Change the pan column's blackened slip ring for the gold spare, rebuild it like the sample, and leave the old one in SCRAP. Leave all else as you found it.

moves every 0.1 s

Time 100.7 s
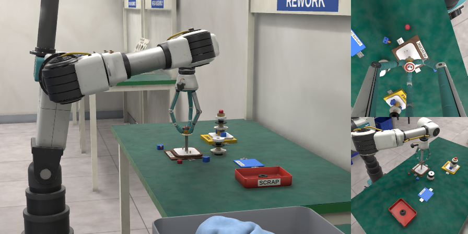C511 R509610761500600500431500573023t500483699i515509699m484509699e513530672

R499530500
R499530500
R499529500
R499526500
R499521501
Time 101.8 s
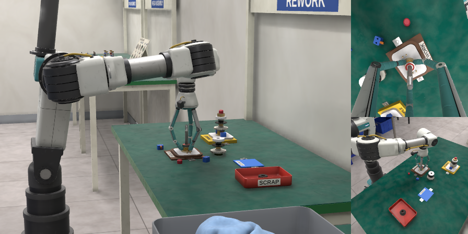C511 R509625761500600500431500573024t500482699i516509699m484509699e514538673

hold
Rt500503499i495497498m505497498
Rt500499500i500500501m500500501
Ri501500500m499500500
R499498501t500498500i501501500m499501500
R499490501t500498500i502501499m498501499
R499478501t500497500
R499461501
R499447499t500499500i501500500
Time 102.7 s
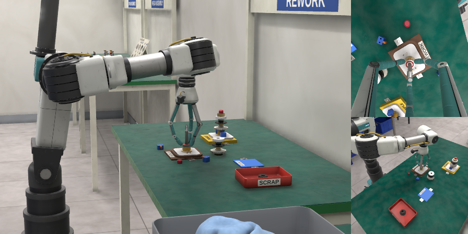C511 R509619761500600500431500573030t500478699i518511699m481511699e514536673

R503440494
R508440487500499500500t500499500
R519454473
R528473460500498500500
R537500449499498500500
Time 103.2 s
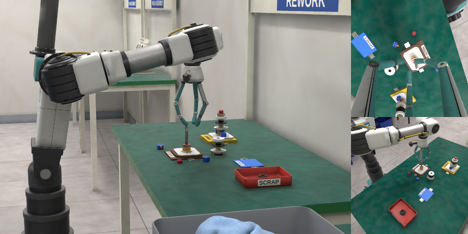C511 R515601753500600501430500572031t500478699i519511699m481511699e515526665

R539522446499497500500
R533542454
R524553466e510527470
R513551480e507525483
R506541491e504519492
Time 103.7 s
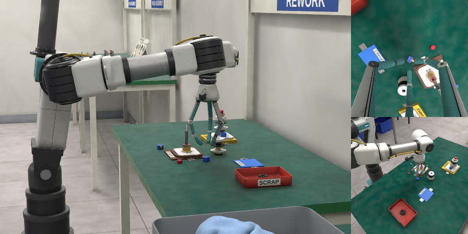C511 R527617738500600500429500570031t500477699i519511699m481511699e519533650

R501525497
hold
hold
hold
hold
R499500501
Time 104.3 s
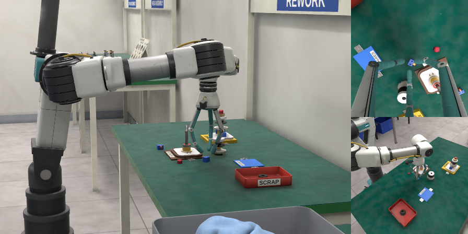C511 R527622737500600500429500570031t500477699i519511699m481511699e520536650

R499501501
R499508501500498500500
R498515500501496500500
R498520500
R499519500
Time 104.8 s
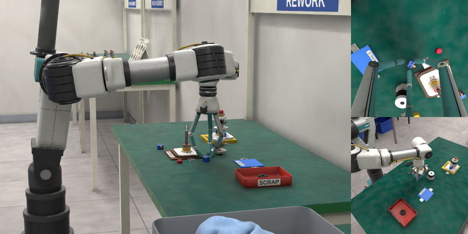C511 R527626737500600500426500568031t500477699i519511699m481511699e520538650

R499513501
hold
hold
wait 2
Rt500502501i498499501m502499501
hold
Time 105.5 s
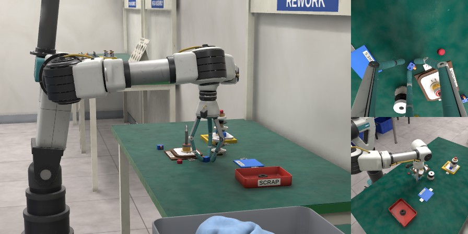C511 R527629738500600501426499568031t500478699i519511699m481511699e520540650

hold
Rt500502501i497499500m502499500
Ri497498500m503499500
Rt500502500
Rt500503499i496498499
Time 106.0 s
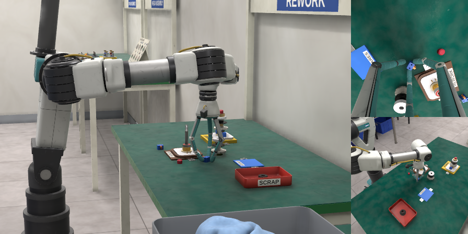C511 R527629738500600501426499568024t500481701i516508700m484509700e520540650

Rt500503500i495499499m503499500
Ri494499499
Rt500503500i494500499
Rt500504500m505499499
hold
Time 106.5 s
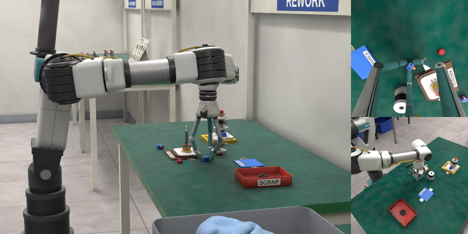C511 R527629738500600501426499568020t500487701i515508700m483509701e520540650

hold
hold
R499490500
R498480501499500499500
R495465504499504499500
R490456509499510500500
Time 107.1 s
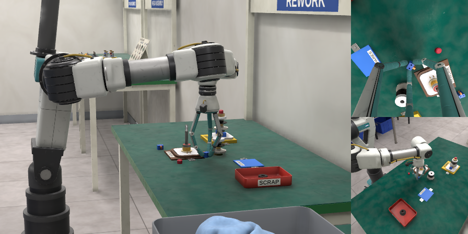C511 R527625738500600500427500568019t500488701i515508700m483509701e520538650

R480455519500522500500
R470461528500533500500
R463474534500541500500
R461488534499542500500
R468506528500535500500
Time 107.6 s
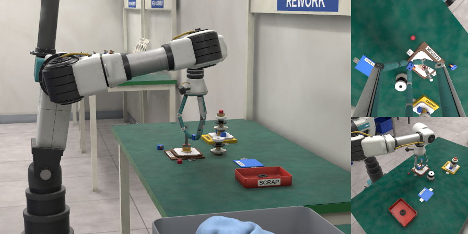C511 R515612748500600500463501593019t500488701i515508700m483509701e517529659

R477520520500525500500
R487525511500515500500
R493524505
R497516502
R498508501501501500500
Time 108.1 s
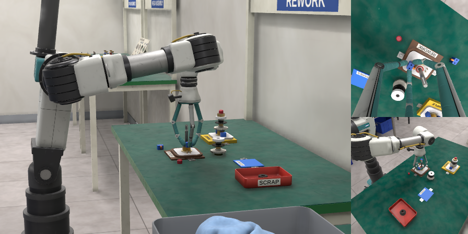C511 R511620752500600499480501598019t500488701i515508700m483509701e516532664

hold
hold
hold
R499502502500499500500
R499504503
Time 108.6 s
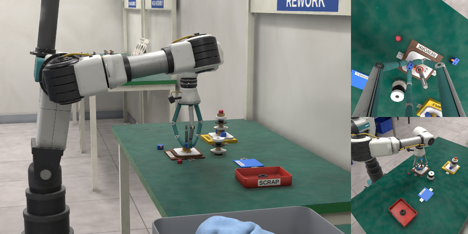C511 R511620752500600500480500598019t500488701i515508700m483509701e517533664

R499506503
R499506503
R499505502
R499505501
R499505501
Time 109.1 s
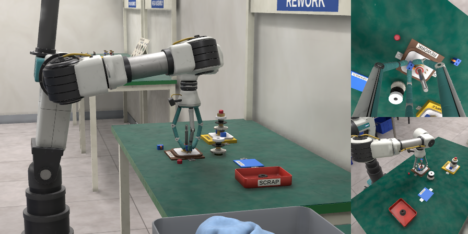C511 R511623753500600500480500598019t500488701i515508700m483509701e517534665

R499505500
hold
hold
hold
hold
R499502501
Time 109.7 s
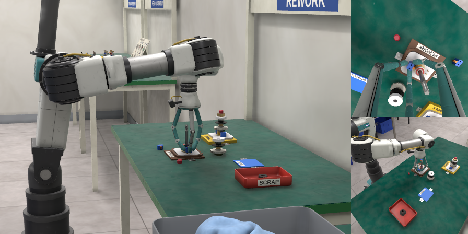C511 R511624753500600500480500598019t500488701i515508700m483509701e517535665

R499503501
R499504501
hold
hold
hold
